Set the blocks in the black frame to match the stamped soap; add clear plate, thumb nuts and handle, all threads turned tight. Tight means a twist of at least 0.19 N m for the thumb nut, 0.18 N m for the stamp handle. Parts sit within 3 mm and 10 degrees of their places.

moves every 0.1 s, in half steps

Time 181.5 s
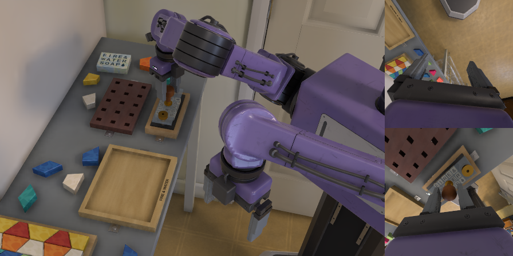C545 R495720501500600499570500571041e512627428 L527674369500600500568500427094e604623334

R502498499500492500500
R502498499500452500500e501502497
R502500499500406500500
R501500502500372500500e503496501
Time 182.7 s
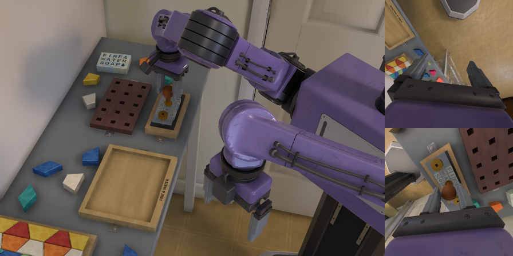C545 R495720501500600500408500539041e514623431 L527674369500600500568500427094e604623334

R500500500500358500500
R500500500500358500500e508486512
R500500500500358500500
R502500499500358500500e510482515
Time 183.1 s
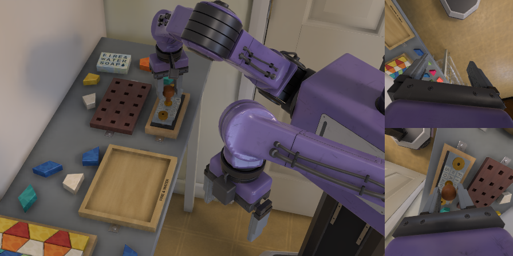C545 R495720501500600500410500456041e516620433 L527674369500600500568500427094e604623334

R500500500500358500500
R502500499500358500500e513480518
R500498500500358500500
R500500500500358500500e517478525
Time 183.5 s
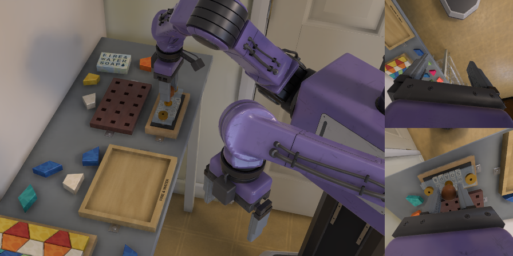C545 R495720501500600500475500403041e519616437 L527674369500600500568500427094e604623334

R500500500500358500500
R500500500500358500500e520476530
R500498500500358500500
R500498500500358500500e524474535
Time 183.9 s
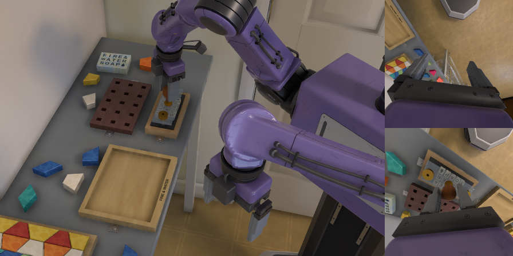C545 R495720501500600500557500418041e522612442 L527674369500600500568500427094e604623334

R502500499500358500500
R500500500500360500500
R501500502500360500500e531474547
R501498502500358500500
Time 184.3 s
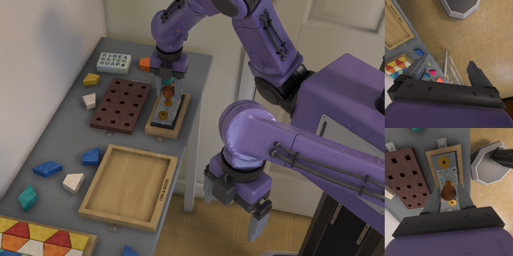C545 R495720501500600500599500490041e527607450 L527674369500600500568500427094e604623334

R500500500500366500500
R499500498500406500500e522484534
R500500500500452500500
hold
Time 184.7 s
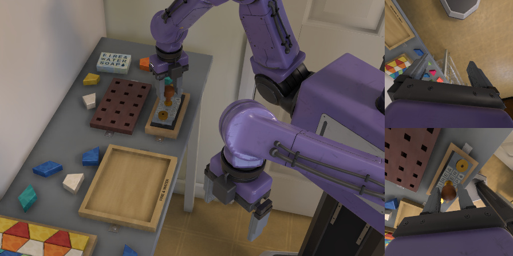C545 R495720501500600500587500550041e531604457 L527674369500600500568500427094e604622334

hold
hold
R500500500500502500486
hold
